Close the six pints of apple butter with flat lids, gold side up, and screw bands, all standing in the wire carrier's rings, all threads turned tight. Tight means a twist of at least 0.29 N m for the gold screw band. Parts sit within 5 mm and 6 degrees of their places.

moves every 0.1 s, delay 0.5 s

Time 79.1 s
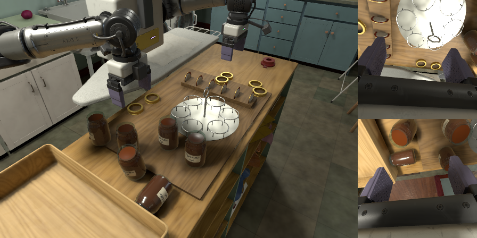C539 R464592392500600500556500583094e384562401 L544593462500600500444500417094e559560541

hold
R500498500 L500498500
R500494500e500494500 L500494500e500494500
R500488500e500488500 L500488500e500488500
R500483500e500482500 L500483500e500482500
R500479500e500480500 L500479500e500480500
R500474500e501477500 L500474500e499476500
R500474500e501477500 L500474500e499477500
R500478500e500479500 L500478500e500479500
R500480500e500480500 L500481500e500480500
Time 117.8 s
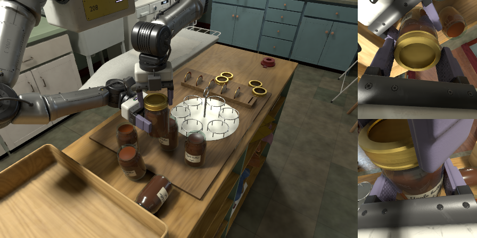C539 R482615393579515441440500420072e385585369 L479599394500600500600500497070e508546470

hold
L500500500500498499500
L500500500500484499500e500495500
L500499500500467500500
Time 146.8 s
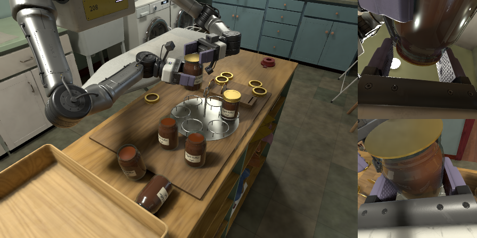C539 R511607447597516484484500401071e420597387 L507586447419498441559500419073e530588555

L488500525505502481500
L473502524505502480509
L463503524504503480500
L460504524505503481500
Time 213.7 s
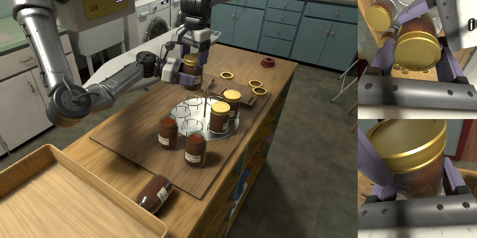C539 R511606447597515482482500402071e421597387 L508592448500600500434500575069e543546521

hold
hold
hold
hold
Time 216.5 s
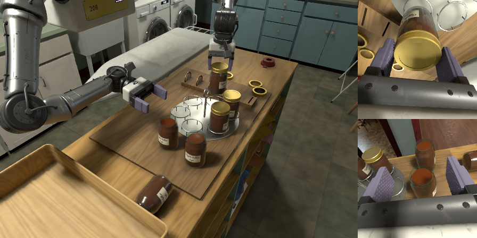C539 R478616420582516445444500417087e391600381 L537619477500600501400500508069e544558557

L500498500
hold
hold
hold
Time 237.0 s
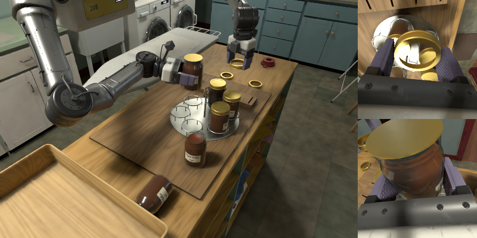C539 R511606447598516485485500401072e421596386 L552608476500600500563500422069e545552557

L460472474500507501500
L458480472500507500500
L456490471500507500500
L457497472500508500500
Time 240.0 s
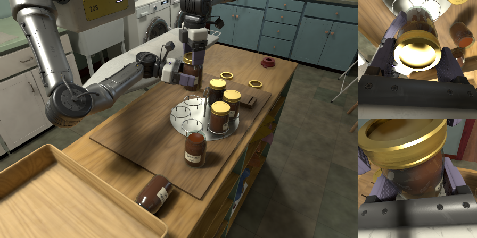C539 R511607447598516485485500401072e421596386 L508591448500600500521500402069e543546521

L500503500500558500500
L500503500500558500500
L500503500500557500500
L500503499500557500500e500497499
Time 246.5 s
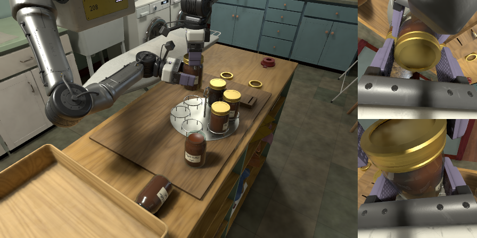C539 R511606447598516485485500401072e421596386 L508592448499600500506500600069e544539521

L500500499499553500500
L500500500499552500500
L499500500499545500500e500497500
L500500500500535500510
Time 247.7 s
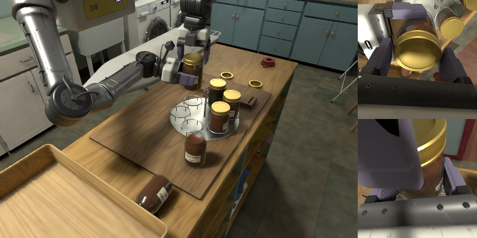C539 R511606447598516485485500401072e421596386 L508592447500600500595500468078e544537520

hold
hold
L501500500500483500500
L501500500500465500500
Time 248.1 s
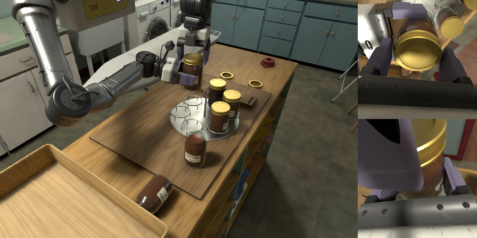C539 R511606447598516485485500401072e421596386 L508592447500600500595500467077e544537520

L501500500500452500500e500500500
L500499500500447500500
L500499500500444500500
L500500500500443500500
L501501500501443500500e500501500
L501500500500444500500
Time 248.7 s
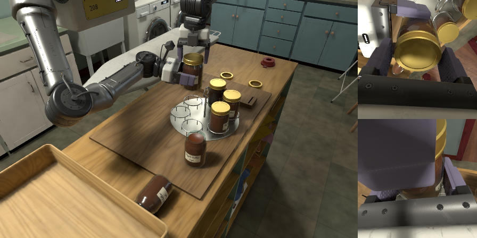C539 R511606447598516485485500401072e421596386 L508592447500600500600500491077e544538521

L501499499500443500500
L500500500500443500500
L500500500500443500500e500501500
L500500501500444500500
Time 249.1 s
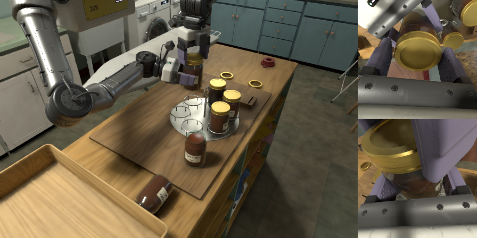C539 R511606447598516485485500401072e421596386 L508592448500600500571500571077e544539521

L501500500501443500500
L500500500501443500500
L500500500500443500500
L500499500500444500500e500503501
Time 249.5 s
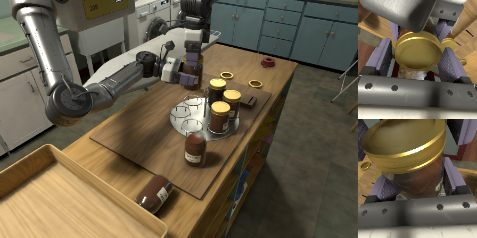C539 R511606447598516485485500401072e421596386 L508592448500600500497500600077e544540521

L500499500500443500500
L500500500500443500500
L499501500500443500500e500502500
L500500500500444500500
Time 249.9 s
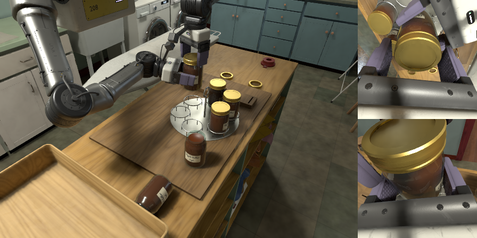C539 R511606447598516485485500401072e421596386 L508592448500600500432500574077e544541521

L500499499500443500500
L500500500500443500500
L500500500500443500500
L500500500500443500500e500503501
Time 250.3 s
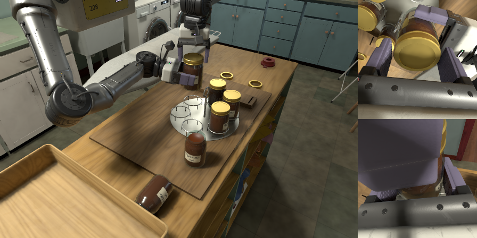C539 R511606447598516485485500401072e421596386 L508592448500600500400500492077e544543521

L500500499500443500500
L500500499500444500500
L500500499500444500500
L500500500500445500500e500503501
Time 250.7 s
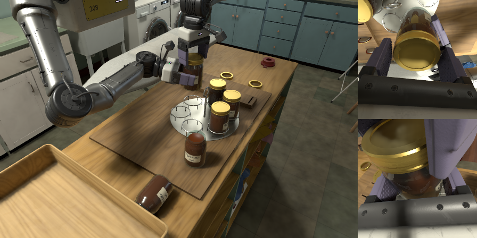C539 R511606447598516485485500401072e421596386 L508592448500600500438500422077e544545521

L501500500500452500500
L501500500500463500500
L500500500500478500500
hold
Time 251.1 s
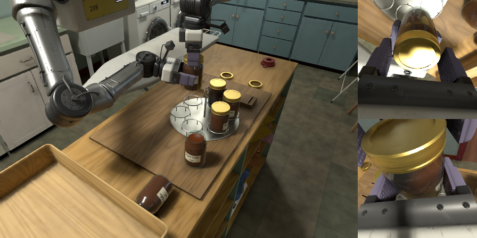C539 R511606447598516485485500401072e421596386 L508592448500600500513500401077e543547521

hold
L501500499500501500480
hold
hold
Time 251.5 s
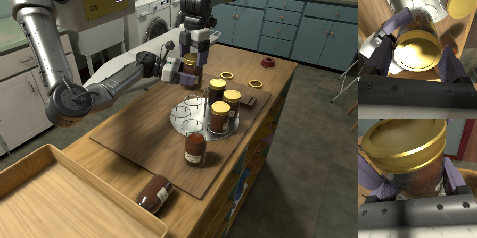C539 R511606447598516485485500401072e421596386 L508592448500600500569500427077e543548521

hold
L500499500
hold
L500500500500502500500
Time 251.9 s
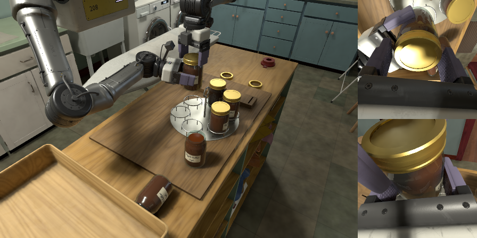C539 R511606447598516485485500401072e421596386 L508592447500600500571500429077e543548521

L500500500500516500500
L500500500500532500500
L500500500500544500500
L500500500500550500500e501493500
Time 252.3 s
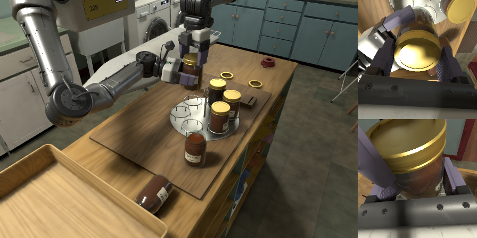C539 R511606447598516485485500401072e421596386 L508592447500600500571500429070e543548521

L501500500500554500500
L501500500500555500500
L501500500500554500500
L500499500499554500500e501494501
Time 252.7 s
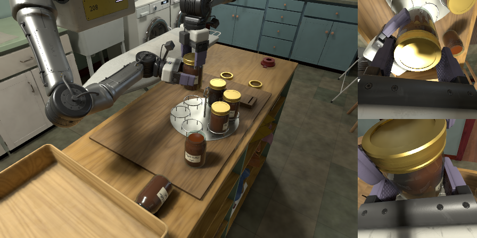C539 R511606447598516485485500401072e421596386 L508592448500600500539500408070e543547521

L500499500499554500500
L501500500500554500500
L501500500500554500500
L501500499500554500500e501493500
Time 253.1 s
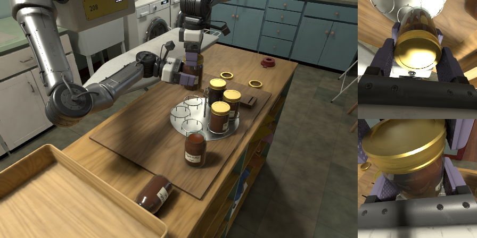C539 R511606447598516485485500401072e421596386 L508592448500600500464500407070e543545521

L500499499500555500500
L500500500500555500500
L500500500500544500500
L501500501500532500500
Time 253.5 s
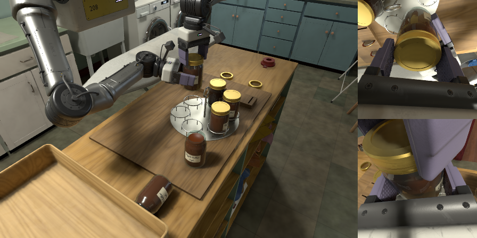C539 R511606447598516485485500401072e421596386 L508592448500600500409500458070e544544521

L501500500500518500500
L500500500
L500500500500502499500
hold
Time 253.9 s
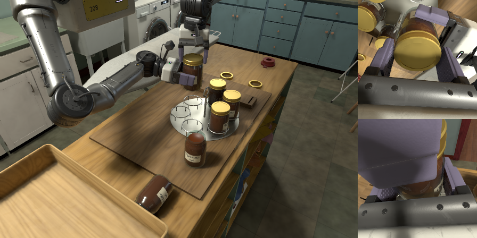C539 R511606447597516481481500402071e422597387 L508592448499600500403499525071e544542521

hold
L501500500500508500500
L501500500500514500500
L501500500500513500500
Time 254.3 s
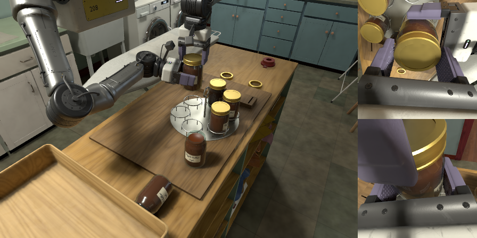C539 R511606447597516484484500401071e421596386 L508592448499600500408499539069e544542521

L500500500
hold
hold
R500499501500495499516
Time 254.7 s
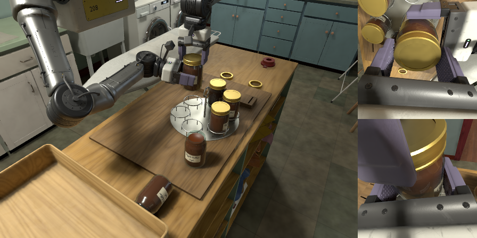C539 R511606447597516481481500402071e422597387 L508592448499600500411499545069e544542521

hold
hold
hold
hold
R500501500
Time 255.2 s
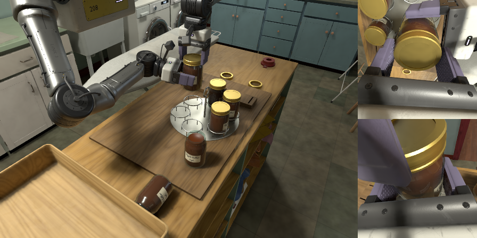C539 R511606447597516481480500402071e422597387 L508592448499600500412499547069e544542521

R498501501 L503497499500499500500
R492501501 L508497499500497500500
R483501499 L516498497500494500500
R473500496 L526498495500490500500
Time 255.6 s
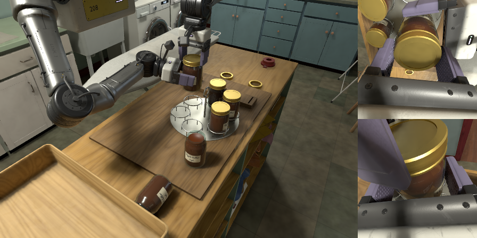C539 R511606447598515484483500401087e421597386 L508593448499600500414499551069e544542521

R468500485 L526498491500486499500
R469500470 L516498486500484499500e498495492
R471500457 L498500480500483500500
R474500450 L481504476500483500500
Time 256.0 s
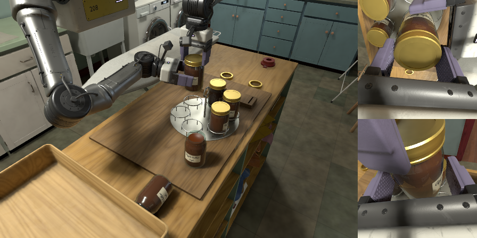C539 R509606448598515485485500401087e420597386 L510593448499600500413499549069e544542522

R475500447e453467470 L474515478499482500500
R475500446 L477528484499483500500
R477500447 L488540491500483500500
R478500451 L495549497501483500500
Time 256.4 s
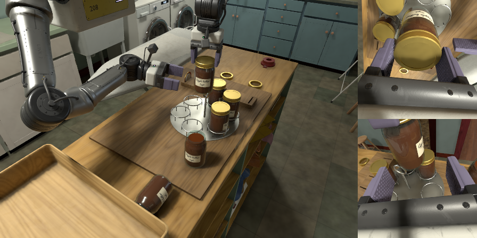C539 R496606439598515485485500401087e408595379 L518593443500600500405500531069e544542522

R482500459 L499549500500483500500
R487500471 L500542501500485500500e494522499
R494500485 L501529501500488500500
R498500494 L501517500500492500500
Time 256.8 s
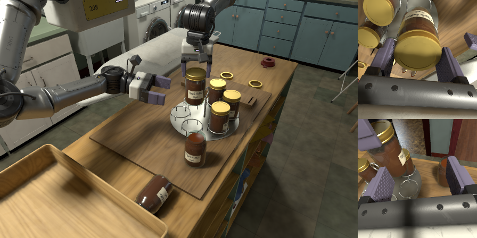C539 R484606415598515485485500401087e384578366 L509604435500600500400500503069e539549511

R500500499 L501507500500496500500
L500501500
hold
hold
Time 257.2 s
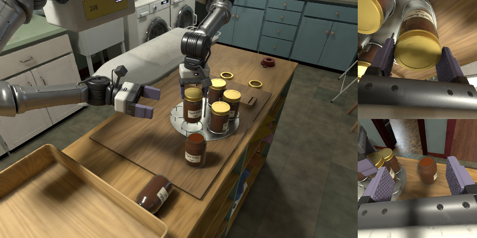C539 R479606402598515485485500401087e373571363 L508621435500600500401500483069e537558510

hold
hold
L501496499
hold
hold
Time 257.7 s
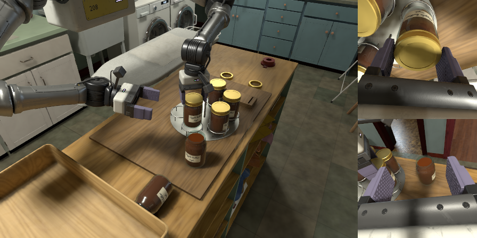C539 R478606402598515485485500401087e372570363 L509625435500600500402500478069e536561510

hold
L500501500
L500504500
L499510500
L500514500
L500516500
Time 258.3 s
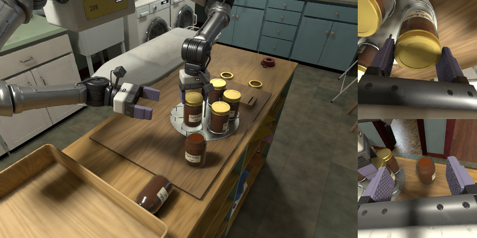C539 R478606402598515485485500401087e372570363 L509624435500600500402500478069e536561510

L500514500
L500509500
L501504500
hold
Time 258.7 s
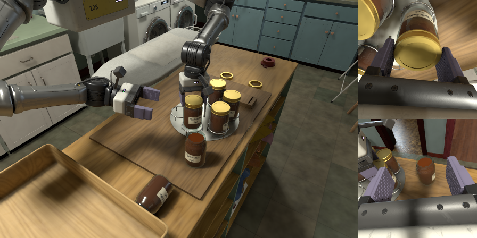C539 R478606402598515485485500401087e372570363 L509629435500600500402500478069e535563510

hold
hold
hold
hold
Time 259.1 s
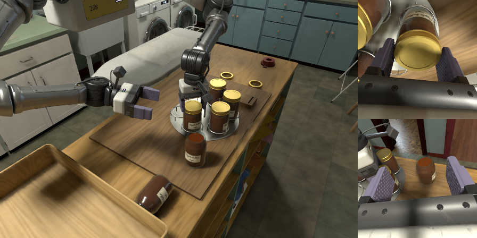C539 R478606402598515485485500401087e372570363 L509634435500600500402500478069e534566510

L500500500
hold
hold
L500501500500500500510
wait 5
R503501499 L500497501
R508503498500499500500 L500492501
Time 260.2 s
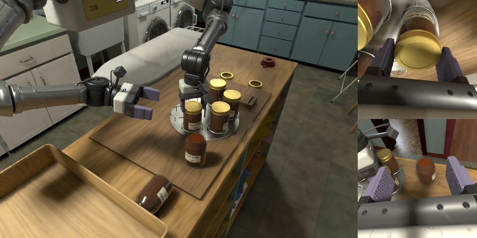C539 R478606402598515485485500401087e372570363 L509634435500600500402500478077e534566510

R517508495500498500500 L501483501500499500500
R528513491500497501500 L501473501500497500500
R536517489500496501500e527508500 L501467506500495500500e510481507
R538518488500495500500e529508501 L502467516500492500500e512480515
R532516490500496500500 L504474530500490500500
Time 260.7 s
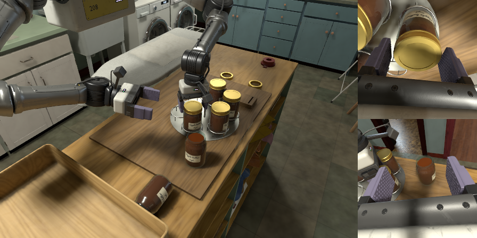C539 R479607401598515485485500401087e373571363 L509633435500600500402500478079e534565510

R522511493500497500500 L504485543500489500500
R511506497 L505494551500489500500
R504502499 L506499555500489500500
L507500557500489501500
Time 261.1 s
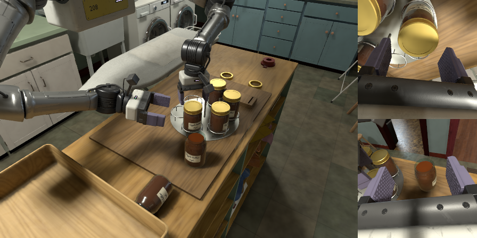C539 R491612398598516490490500401087e383574364 L509622437500600500404500473079e538559513

R500500500 L506501558501489501500e506496557
L506500558501488500500e502494557
L506500558501488500500e498494559
L507503557500489500500e493495559
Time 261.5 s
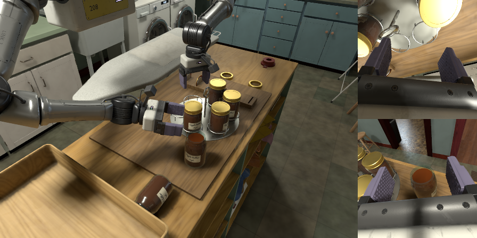C539 R499616395599515493493500400087e387576364 L510616452500600499408500460079e542557526

L506508554500489500500
L506515551500488500500
L505524547501488500500
L505533544501489500500
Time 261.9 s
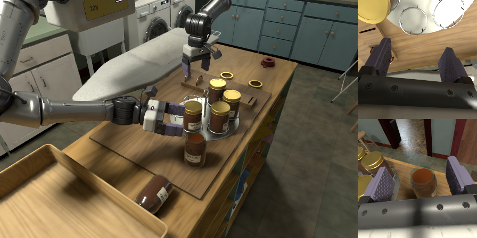C539 R499616395599515493493500400087e387576364 L513616479500600499417500444079e544555557

L504538540500489500500
L504538535500489500500
L503534527500490500500
L502526517500493500500
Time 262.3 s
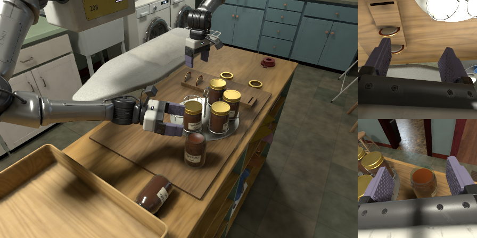C539 R499616395599515493493500400087e387576364 L516621501500600499428500431079e539555579

L501517509500495500500
L501509503
hold
hold
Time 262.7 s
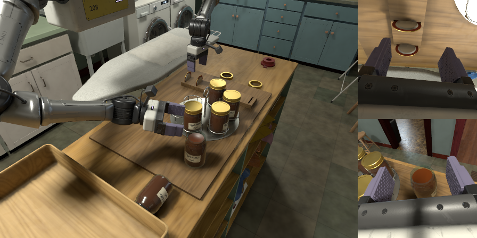C539 R499616395599515493493500400087e387576364 L517636517500600500440500420079e532558591

hold
hold
hold
L500500499
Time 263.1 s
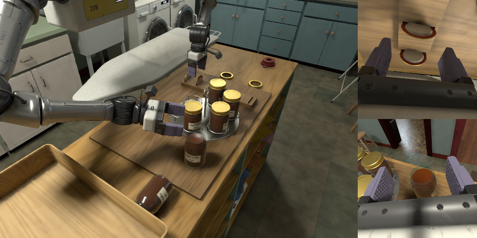C539 R499616395599515493493500400087e387576364 L518642521500600500445500417079e531559593

Le502498498
hold
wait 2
R501505500
R504512500
